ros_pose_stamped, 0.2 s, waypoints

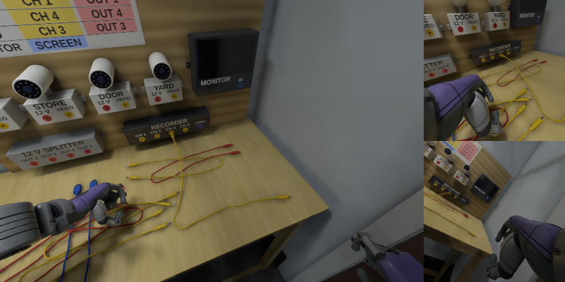R 286 -300 81, 57 5 -82, 82 7 57, 18, tips 17 24 106, 17 70 108, 6 43 75, -10 40 66. L 405 234 56, 7 -44 -89, -99 -15 0, 13, tips 17 -28 106, 17 -67 108, 6 -43 74, -10 -41 66. Base. Head 0 43. Camera 177 0 514, 74 0 -68, 0 -100 0
right_pose: {position: {x: 0.2863, y: -0.2999, z: 0.0813}, orientation: {x: 0.644, y: 0.704, z: 0.223, w: 0.201}}
right_gripper: {position: 0.0176}
right_thumb: {thumb_x: 0.0166, thumb_y: 0.0242, thumb_z: 0.1064}
right_index: {index_x: 0.0168, index_y: 0.0702, index_z: 0.1078}
right_middle: {middle_x: 0.0061, middle_y: 0.0433, middle_z: 0.0746}
right_ring: {ring_x: -0.0102, ring_y: 0.0402, ring_z: 0.0660}
left_pose: {position: {x: 0.4051, y: 0.2344, z: 0.0564}, orientation: {x: 0.739, y: -0.634, z: 0.175, w: 0.150}}
left_gripper: {position: 0.0125}
left_thumb: {thumb_x: 0.0172, thumb_y: -0.0275, thumb_z: 0.1063}
left_index: {index_x: 0.0173, index_y: -0.0670, index_z: 0.1075}
left_middle: {middle_x: 0.0064, middle_y: -0.0431, middle_z: 0.0742}
left_ring: {ring_x: -0.0098, ring_y: -0.0406, ring_z: 0.0662}
base: {forward: 0.0000, left: 0.0000, turn_left: 0.000}
head: {pan: -0.001, tilt: 0.742}

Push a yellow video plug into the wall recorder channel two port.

right_pose: {position: {x: 0.2866, y: -0.3002, z: 0.0809}, orientation: {x: 0.644, y: 0.704, z: 0.222, w: 0.201}}
right_thumb: {thumb_x: 0.0166, thumb_y: 0.0233, thumb_z: 0.1057}
right_index: {index_x: 0.0162, index_y: 0.0703, index_z: 0.1078}
right_middle: {middle_x: 0.0060, middle_y: 0.0439, middle_z: 0.0745}
right_ring: {ring_x: -0.0102, ring_y: 0.0395, ring_z: 0.0661}
left_pose: {position: {x: 0.3986, y: 0.2228, z: 0.0524}, orientation: {x: 0.803, y: -0.549, z: 0.190, w: 0.130}}
left_gripper: {position: 0.0130}
left_thumb: {thumb_x: 0.0173, thumb_y: -0.0275, thumb_z: 0.1063}
left_index: {index_x: 0.0172, index_y: -0.0668, index_z: 0.1075}
left_middle: {middle_x: 0.0064, middle_y: -0.0432, middle_z: 0.0737}
left_ring: {ring_x: -0.0098, ring_y: -0.0406, ring_z: 0.0663}
base: {forward: -0.0001, left: 0.0001, turn_left: 0.000}
